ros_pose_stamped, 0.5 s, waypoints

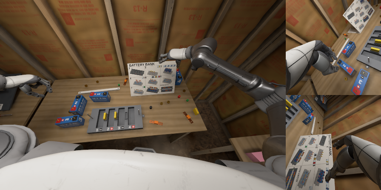R 685 -119 347, 45 9 -89, 20 96 19, 104, tips 9 -10 133, 26 112 135, 7 113 135, -11 44 72. L 386 577 332, 0 0 -100, -96 30 0, 22, tips 15 -31 134, 25 -69 136, 7 -70 135, -11 -43 71. Base. Head 5 55. Camera 127 10 759, 57 5 -82, 9 -100 0
right_pose: {position: {x: 0.6845, y: -0.1186, z: 0.3473}, orientation: {x: 0.119, y: 0.965, z: 0.072, w: 0.223}}
right_gripper: {position: 0.1037}
right_thumb: {thumb_x: 0.0087, thumb_y: -0.0101, thumb_z: 0.1330}
right_index: {index_x: 0.0259, index_y: 0.1122, index_z: 0.1349}
right_middle: {middle_x: 0.0065, middle_y: 0.1127, middle_z: 0.1353}
right_ring: {ring_x: -0.0110, ring_y: 0.0437, ring_z: 0.0717}
left_pose: {position: {x: 0.3856, y: 0.5766, z: 0.3317}, orientation: {x: 0.594, y: -0.805, z: -0.001, w: 0.000}}
left_gripper: {position: 0.0223}
left_thumb: {thumb_x: 0.0154, thumb_y: -0.0312, thumb_z: 0.1341}
left_index: {index_x: 0.0255, index_y: -0.0695, index_z: 0.1357}
left_middle: {middle_x: 0.0066, middle_y: -0.0700, middle_z: 0.1351}
left_ring: {ring_x: -0.0107, ring_y: -0.0432, ring_z: 0.0710}
base: {forward: 0.0000, left: 0.0000, turn_left: 0.000}
head: {pan: 0.093, tilt: 0.961}

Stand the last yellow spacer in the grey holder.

right_pose: {position: {x: 0.5971, y: -0.3169, z: 0.2257}, orientation: {x: 0.001, y: 0.997, z: -0.044, w: 0.067}}
right_thumb: {thumb_x: 0.0088, thumb_y: -0.0099, thumb_z: 0.1331}
right_index: {index_x: 0.0249, index_y: 0.1122, index_z: 0.1349}
right_middle: {middle_x: 0.0065, middle_y: 0.1127, middle_z: 0.1354}
right_ring: {ring_x: -0.0104, ring_y: 0.0431, ring_z: 0.0724}
left_pose: {position: {x: 0.3853, y: 0.5758, z: 0.3323}, orientation: {x: 0.594, y: -0.805, z: -0.001, w: 0.000}}
left_gripper: {position: 0.0227}
left_thumb: {thumb_x: 0.0149, thumb_y: -0.0310, thumb_z: 0.1348}
left_index: {index_x: 0.0255, index_y: -0.0694, index_z: 0.1358}
left_middle: {middle_x: 0.0066, middle_y: -0.0703, middle_z: 0.1355}
left_ring: {ring_x: -0.0108, ring_y: -0.0432, ring_z: 0.0711}
base: {forward: 0.0003, left: -0.0003, turn_left: 0.000}
head: {pan: 0.095, tilt: 0.961}
